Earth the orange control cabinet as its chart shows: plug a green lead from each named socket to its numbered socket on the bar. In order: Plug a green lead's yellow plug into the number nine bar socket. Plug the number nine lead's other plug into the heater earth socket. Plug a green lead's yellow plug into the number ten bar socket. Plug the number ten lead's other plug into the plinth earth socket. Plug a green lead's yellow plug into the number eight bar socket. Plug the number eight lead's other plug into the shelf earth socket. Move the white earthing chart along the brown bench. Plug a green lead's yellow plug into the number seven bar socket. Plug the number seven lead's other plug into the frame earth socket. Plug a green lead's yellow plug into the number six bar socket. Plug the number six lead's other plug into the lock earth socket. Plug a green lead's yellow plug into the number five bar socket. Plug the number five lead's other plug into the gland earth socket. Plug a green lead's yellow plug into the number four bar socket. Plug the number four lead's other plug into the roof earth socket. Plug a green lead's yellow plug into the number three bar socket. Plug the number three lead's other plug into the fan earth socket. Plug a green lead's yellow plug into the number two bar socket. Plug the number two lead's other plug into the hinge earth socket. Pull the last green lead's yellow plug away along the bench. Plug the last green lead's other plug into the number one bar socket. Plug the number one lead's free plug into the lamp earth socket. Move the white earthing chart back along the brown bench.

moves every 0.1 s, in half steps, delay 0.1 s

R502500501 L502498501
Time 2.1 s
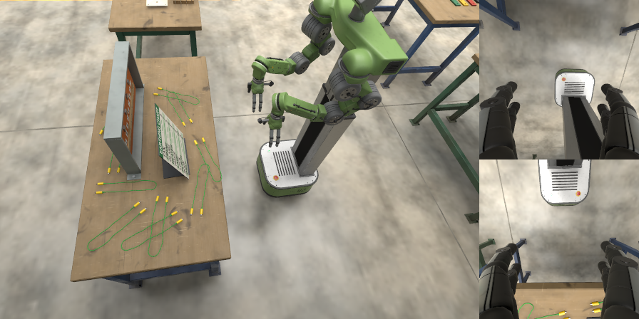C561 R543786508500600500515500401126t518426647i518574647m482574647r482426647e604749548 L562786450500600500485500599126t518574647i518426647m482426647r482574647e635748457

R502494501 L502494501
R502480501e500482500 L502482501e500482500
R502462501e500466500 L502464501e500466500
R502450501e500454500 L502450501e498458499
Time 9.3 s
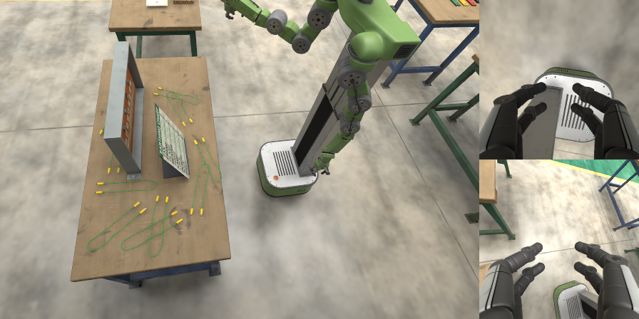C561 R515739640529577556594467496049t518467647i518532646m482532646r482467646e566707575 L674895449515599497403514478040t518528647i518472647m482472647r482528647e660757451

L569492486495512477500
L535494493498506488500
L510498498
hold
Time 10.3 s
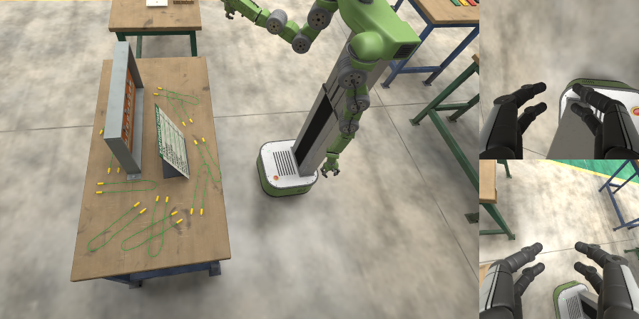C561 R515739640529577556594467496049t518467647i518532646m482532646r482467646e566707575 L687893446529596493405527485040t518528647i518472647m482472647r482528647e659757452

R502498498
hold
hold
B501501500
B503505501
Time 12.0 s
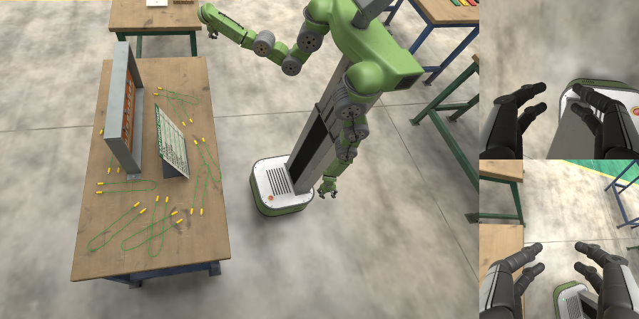C561 R487739582525577558594467503049t518467647i518532646m482532646r482467646e543707520 L673893401529596495406527478040t518528647i518472647m482472647r482528647e645757405

B536561514
B538562515
B539563515
B538564515
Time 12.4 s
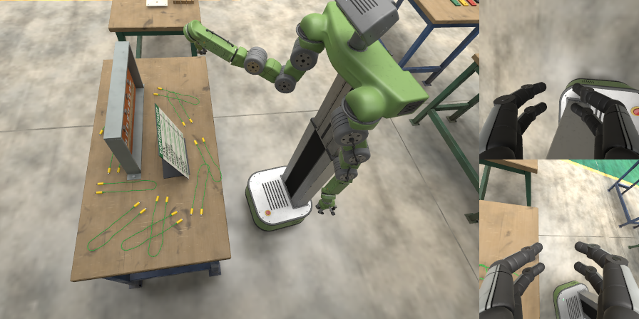C561 R473738547522577559594467507049t518467647i518532646m482532646r482467646e531707488 L666893374529596496407527474040t518528647i518472647m482472647r482528647e638757377

B538564515
B538564516
B538563515
B537561515
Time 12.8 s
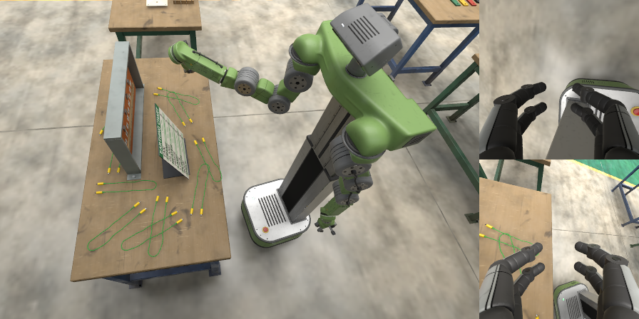C561 R460739510520577560594467512049t518467647i518532646m482532646r482467646e520707453 L660893346529596498409527470040t518528647i518472647m482472647r482528647e632757347

B536559514
B534557514
B532554513
B530549512
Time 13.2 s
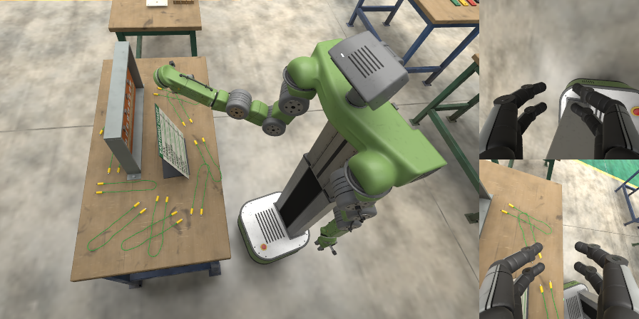C561 R449738475517577561593467515049t518467647i518532646m482532646r482467646e512707422 L656893320530596499410528466040t518528647i518472647m482472647r482528647e628757321

B528546511
B525542510
B523538509
B520532507
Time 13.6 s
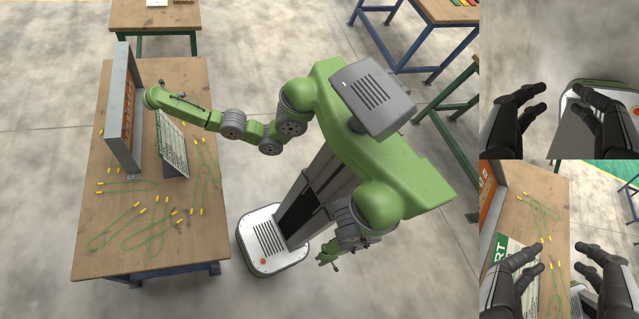C561 R442738450515577562593467518049t518467647i518532646m482532646r482467646e507707398 L654893301529596500411527463040t518528647i518472647m482472647r482528647e626757301

B517527506
B513522505
B510517504
B507511503
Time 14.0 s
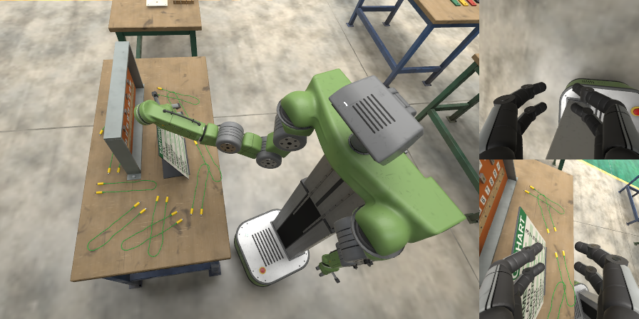C561 R439738436514577562592467520049t518467647i518532646m482532646r482467646e504707385 L653893291530596500412527462040t518528647i518472647m482472647r482528647e625757290

B504505502
hold
hold
hold
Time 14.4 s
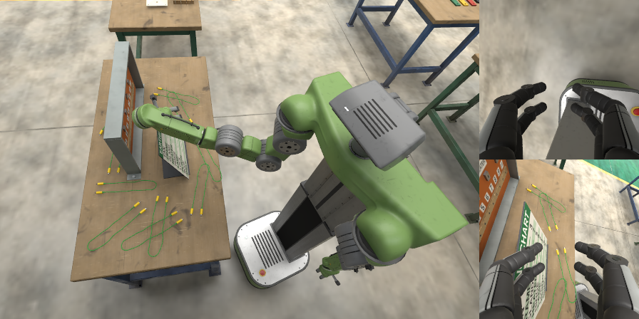C561 R438738434514577562592467520049t518467647i518532646m482532646r482467646e503707384 L653893290529596500412527461040t518528647i518472647m482472647r482528647e624757288

hold
hold
R498488484512500503500
R489480476520498504500e496520479
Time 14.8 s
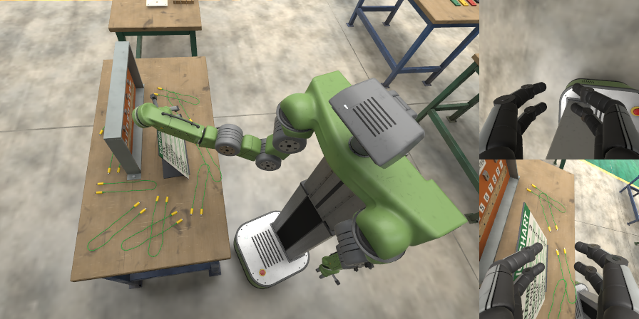C561 R438738434514576564592467519049t518467647i518532646m482532646r482467646e504707383 L653893290529596500412527461040t518528647i518472647m482472647r482528647e624757288

R459468480518498503500
R428464491508498501500
R416486488496498500500e421466501
R423516482486502498500e424474504
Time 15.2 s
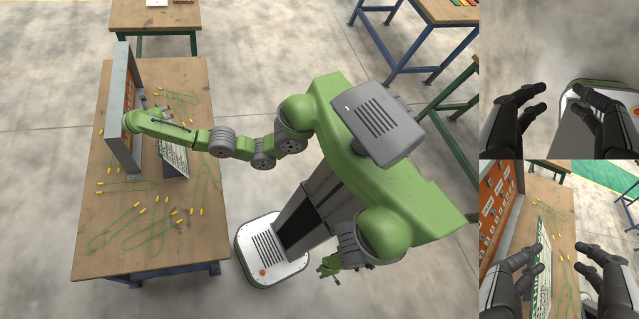C561 R425732430512571569593467518049t518467647i518533646m482533646r482467646e492704381 L653893290530596500412527461040t518528647i518472647m482472647r482528647e625757288

R445528481484502497500 Le494500499
R470522483487502499500
R490514489
R502502494497500503500
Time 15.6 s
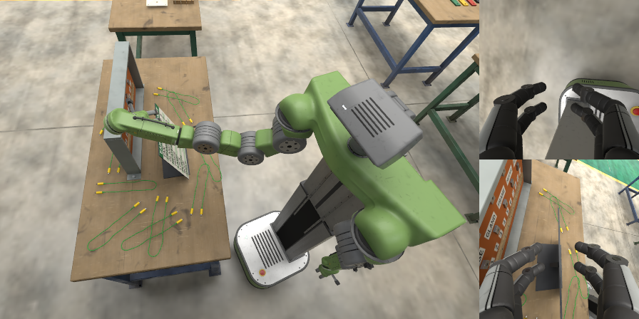C561 R416738427516576562592466518049t518467647i518533646m482533646r482467646e483700381 L652893290530596500412527461040t518528647i518472647m482472647r482528647e624757288

hold
R503498499
hold
hold
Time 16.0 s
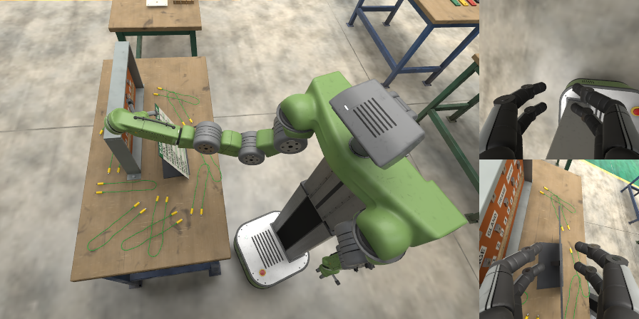C561 R417738427515577562593467519049t518467647i518533646m482533646r482467646e483701381 L653893290529596500412527461040t518528647i518472647m482472647r482528647e624757288

R502498501
hold
hold
R504496500
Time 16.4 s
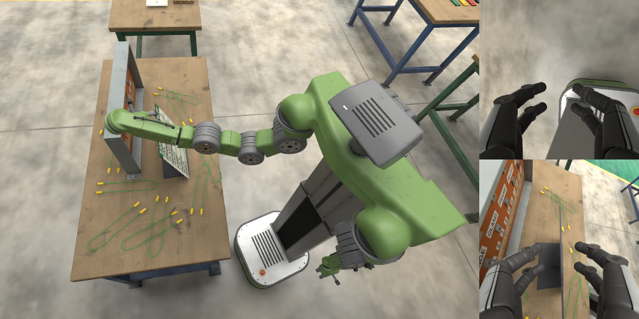C561 R417738427515577562593467519049t518467647i518533646m482533646r482467646e483701381 L653893290530596500412527461040t518528647i518472647m482472647r482528647e624757288

hold
R504498502
hold
hold
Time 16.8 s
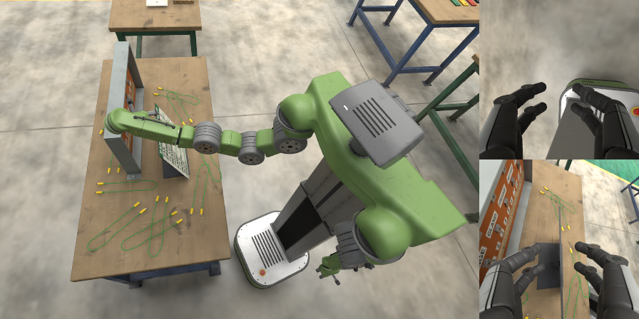C561 R417738427515577562593467519049t518467647i518533646m482533646r482467646e484701382 L653893290530596500412527461040t518528647i518472647m482472647r482528647e624757288

R484476502507494505500
R464452502512486514500
R440432492519484526500
R423428476526486535500
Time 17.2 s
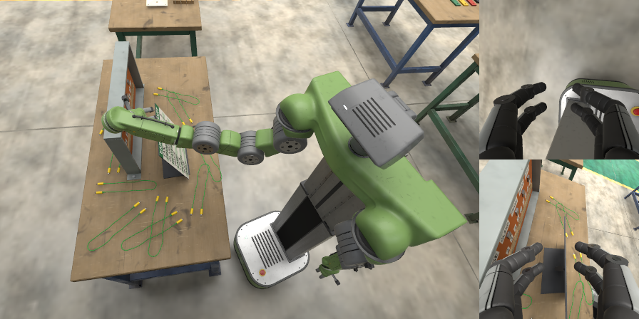C561 R409729427503573568594474523049t518467647i518533646m482533646r482467646e482700380 L653893290530596500412527461040t518528647i518472647m482472647r482528647e624757288

R406436461523488538500
R397450456514488534500
R396456464503486528500
R404460476497482518500
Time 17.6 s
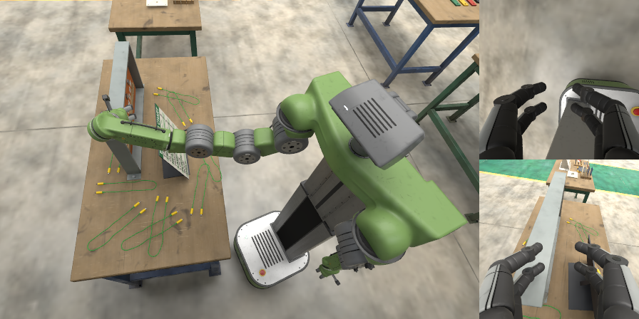C561 R387718420482563575595493529049t518467647i518533646m482533646r482467646e474693374 L653893290530596500412527461040t518528647i518472647m482472647r482528647e624757288

R425466487494482513500
R449472493494486508500
R476484496
R493490497498496504500
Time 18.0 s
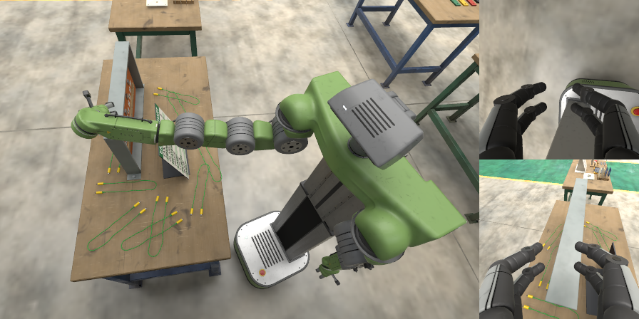C561 R375713418472564571593499537049t518467647i518533646m482533646r482467646e470678374 L653893290530596500412527461040t518528647i518472647m482472647r482528647e624757288

hold
hold
R502498501
hold
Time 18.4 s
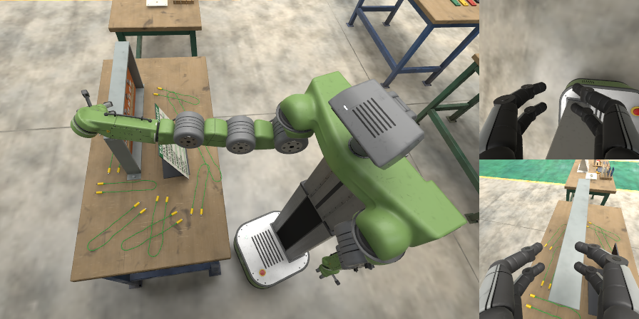C561 R374713418471564571593500538049t518467647i518533646m482533646r482467646e470679374 L653893290530596500412527461040t518528647i518472647m482472647r482528647e624757288

R493500506505496504500t500506500i500495500m500495500r500505500
R477504514515488511500
R456506522526480520500t500506500i500495500m500495500r500505500
R434502526535472530500t500506500i500495500m500495500r500505500
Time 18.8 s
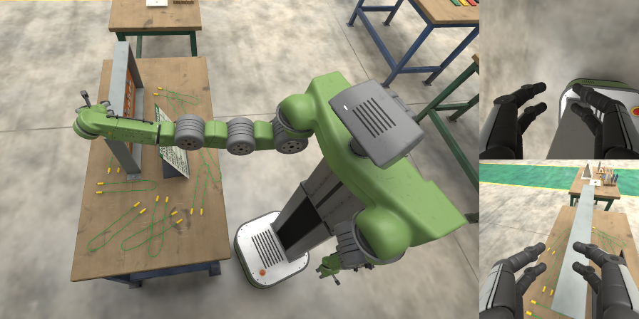C561 R369713421461554574589503545039t518473647i518528646m482528646r482472646e470687375 L653893290529596500412527461040t518528647i518472647m482472647r482528647e624757288

R426494525536466537500t500506500i500495500m500495500r500505500
R430486520535464541500t500506500i500495500m500495500r500505500
R440478513531462544500t500506500i500495500m500495500r500505500
R451468507528458547500t500506500i500495500m500495500r500505500
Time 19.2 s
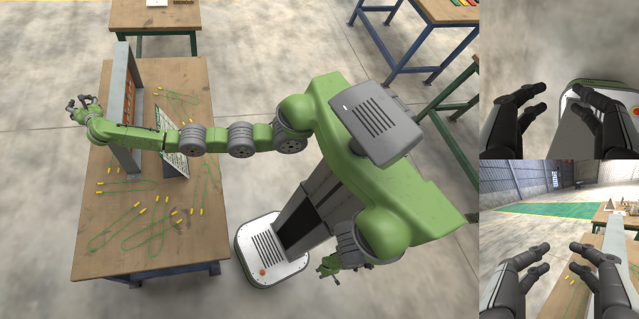C561 R353710425432522571574512567026t518481647i518522646m482522646r482478646e473702378 L653893290530596500412527461040t518528647i518472647m482472647r482528647e624757288

R466462503524454545500t500506500i500495500m500495500r500505500
R481456498520452544500t500506500i500495500m500495500r500505500
R496452494515450541500t500506500i500495500m500495500r500505500
R512448492512446538500t500506500i500495500m500495500r500505500
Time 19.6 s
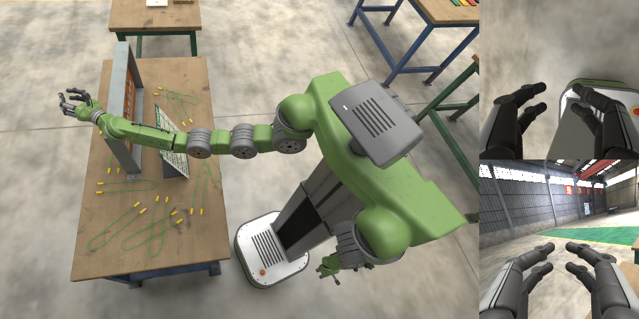C561 R347701424411489545543519588012t518488647i518516646m482516646r482483647e478716386 L653893290530596500412527461040t518528647i518472647m482472647r482528647e624757288

R523454492509450530500t500506500i500495500m500495500r500505500
R529462493507462520500t500506500i500495500m500495500r500505500
R532470492505472513500i500495500m500495500r500505500
R532472492503474508500i500495500m500495500r500505500
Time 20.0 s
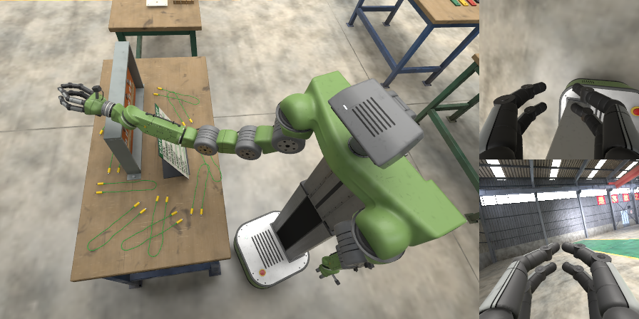C561 R351693422405474518514519597000t518495647i518511647m482511647r482489647e485719392 L653893290530596500412527461040t518528647i518472647m482472647r482528647e624757288

R530474491503474508500i500495500m500495500r500505500
R543470490504468506500i500494500m500495500r500505500
R565468485506456502500t500505497i500493497m500494497r500506497e546484531
R590466478508450492500t500504498i500495497m500496498r500504498e559482530
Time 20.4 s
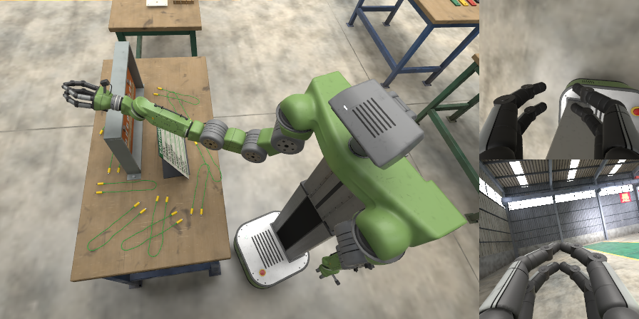C561 R360687419405470495490517598000t518495647i518508647m482506647r482493647e492715397 L653893290530596500412527461040t518528647i518472647m482472647r482528647e624757288

R605474474512450483500e566478524 Le504500502
R615484467514456473500t500504498i500494497m500496498r500505498
R619496462516464468500i500494498
R623502457520474463500e570492493
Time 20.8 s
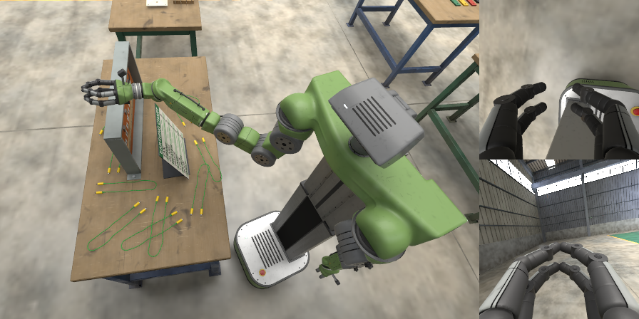C561 R383684412407488465463513592000t518496647i518508647m482506646r482494646e507711399 L653893290529596500412527461040t518528647i518472647m482472647r482528647e625757288

R619510456525482463500t500503498r500504498e565512487
R614514458527488464500e553524484
R609516460530494467500e545530482 Le496500500
R592512468526498474500i500495497e536526483
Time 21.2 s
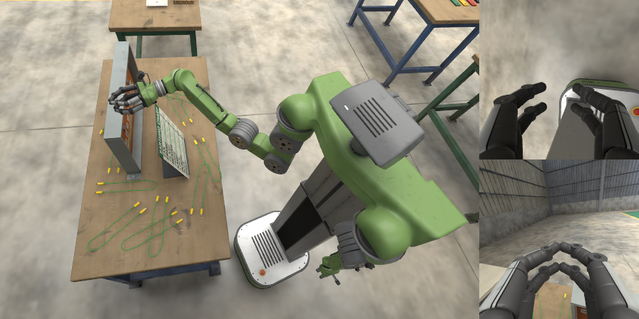C561 R408688403411519458459506591000t518495646i518508647m482506646r482494646e520716395 L653893290529596500412527461040t518528647i518472647m482472647r482528647e625757288

R569508477521500481500i500496498e523518486
R541506485514500488500e512510492
R517502492507500494500e503504497
hold
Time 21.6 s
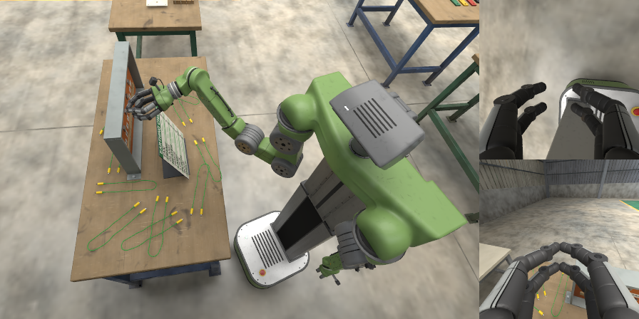C561 R418690400413531462460500592000t518495646i518508646m482506646r482494646e524719393 L653893290529596500412527461040t518528647i518472647m482472647r482528647e625757288

hold
Rt500503498
hold
hold
R502500496t500503499
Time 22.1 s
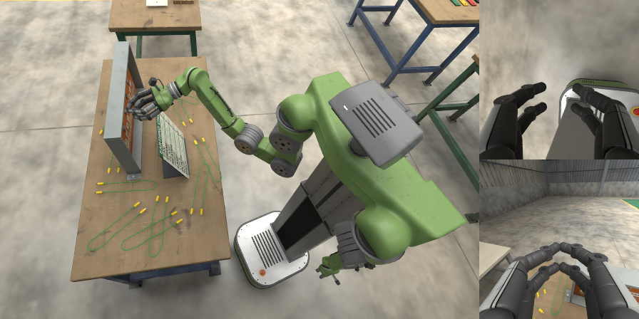C561 R417690400413531462460500592000t518495646i518508646m482506646r482494646e524719393 L653893290529596500412527461040t518528647i518472647m482472647r482528647e625757288

R500500496
R500500496r500503498
Ri500496498m500497498
hold
Rt500502499
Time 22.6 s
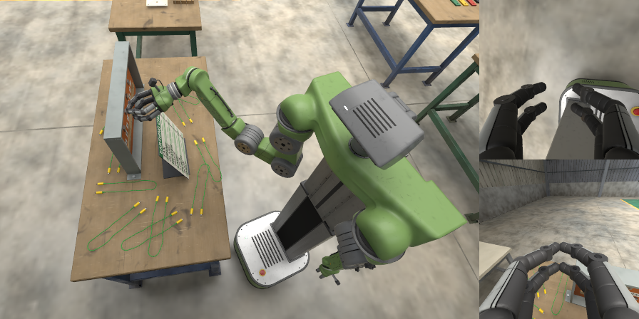C561 R417690399413531462460500592000t518495646i518508646m482506645r482493646e524719393 L653893290529596500412527461040t518528647i518472647m482472647r482528647e625757288

B500498500
B500494500
Ri500497499 B501489500
B501485500
B501481499
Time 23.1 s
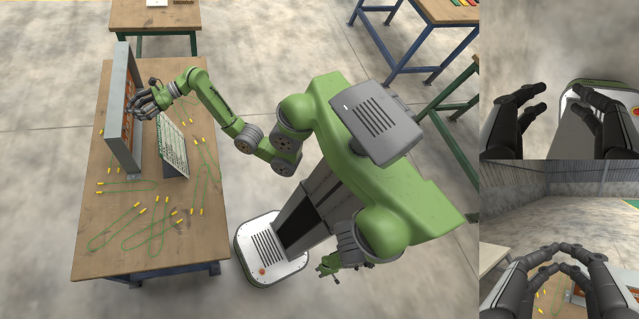C561 R416690402413531462460500592000t518495646i518508646m482507645r482494645e522719396 L651894293529596501412527461040t518528647i518472647m482472647r482528647e624757292

B501477499
B502473500
B502469500
B502465499
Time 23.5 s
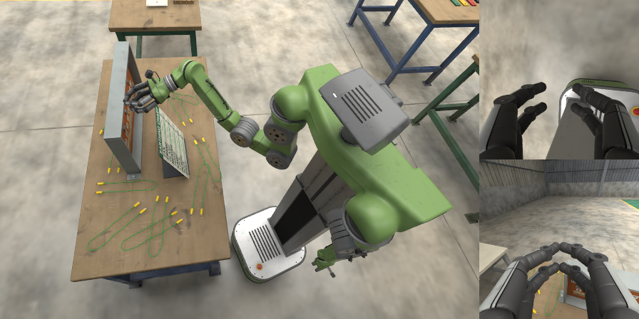C561 R412690411413531462460500592000t518495646i518508646m482507645r482494645e517719407 L647894302529596500412527462040t518528647i518472647m482472647r482528647e619757302

B502462499
B502458499
B502455500
B502451500
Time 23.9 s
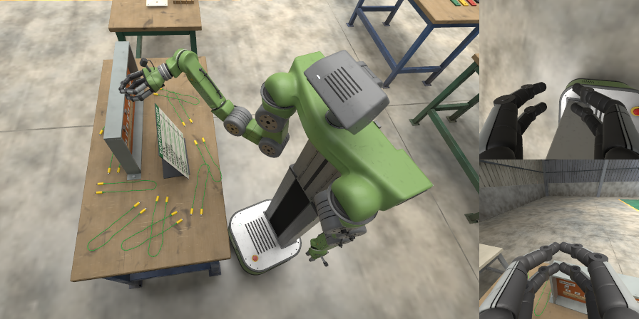C561 R404690427413531462460500592000t518495646i518508646m482507645r482494645e510719423 L639894316529596500412527462040t518528647i518472647m482472647r482528647e611757318

B503448499
B503446499
B503444499
B503441499
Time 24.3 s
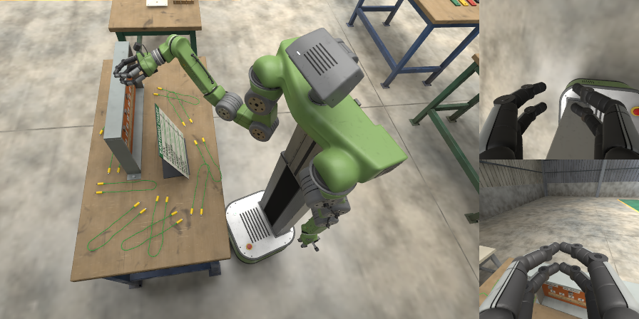C561 R395690447413531462460500592000t518495646i518508646m482507645r482494645e500719443 L629893337529596500412527462040t518528647i518472647m482472647r482528647e601757338

B503439499
B503437499
B503435499
B504434499
